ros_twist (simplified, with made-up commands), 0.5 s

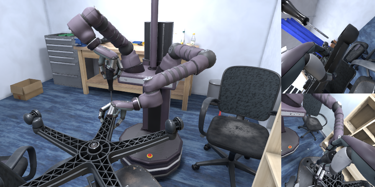R 643 -15 1091, 0 0 -100, -40 91 0, 27, tips 15 20 140, 23 61 141, 6 63 140, -9 36 57, -23 36 52. L 723 1 884, 45 -45 -77, -19 80 -57, 44, tips 16 -8 140, 23 -66 141, 6 -69 141, -9 -36 58, -23 -36 52. Camera 1365 404 1370, -86 -32 -41, -34 94 0

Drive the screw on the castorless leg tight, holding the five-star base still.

right_twist: {linear: {x: 0.001, y: 0.000, z: -0.006}, angular: {x: 0.00, y: 0.00, z: 0.00}}
right_gripper: {position: 0.013}
right_thumb: {thumb_x: 0.000, thumb_y: 0.000, thumb_z: 0.000}
right_index: {index_x: 0.000, index_y: 0.000, index_z: 0.000}
right_middle: {middle_x: 0.000, middle_y: 0.000, middle_z: 0.000}
right_ring: {ring_x: 0.000, ring_y: 0.000, ring_z: 0.000}
right_little: {little_x: 0.000, little_y: 0.000, little_z: 0.000}
left_twist: {linear: {x: 0.000, y: 0.000, z: 0.000}, angular: {x: 0.00, y: 0.00, z: 0.00}}
left_gripper: {position: 0.029}
left_thumb: {thumb_x: 0.000, thumb_y: 0.000, thumb_z: 0.000}
left_index: {index_x: 0.000, index_y: 0.000, index_z: 0.000}
left_middle: {middle_x: 0.000, middle_y: 0.000, middle_z: 0.000}
left_ring: {ring_x: 0.000, ring_y: 0.000, ring_z: 0.000}
left_little: {little_x: 0.000, little_y: 0.000, little_z: 0.000}
